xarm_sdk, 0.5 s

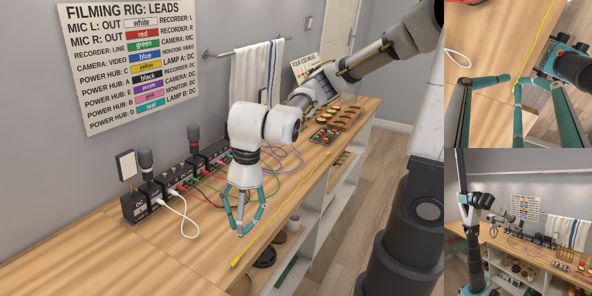R 339 71 75, 0 3 -100, -99 12 0, 13, tips 0 -24 199, 6 3 199, -6 3 199. Base. Camera 48 555 600, 52 -72 -46, -81 -59 0
arm.set_servo_cartesian([339.3, 70.7, 74.6, 179.8, 1.9, -96.9])
arm.set_gripper_position(61)
arm.move_thumb(0.0, -24.2, 198.8)
arm.move_index(6.3, 3.0, 199.1)
arm.move_middle(-6.1, 3.3, 199.3)
base.move(0.0, 0.0, 0.0)

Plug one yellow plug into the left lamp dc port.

arm.set_servo_cartesian([321.4, 101.7, 56.7, 179.9, -0.1, -90.2])
arm.set_gripper_position(59)
arm.move_index(6.3, 3.0, 199.2)
arm.move_middle(-5.0, 2.8, 199.2)
base.move(-0.1, 0.0, 0.0)
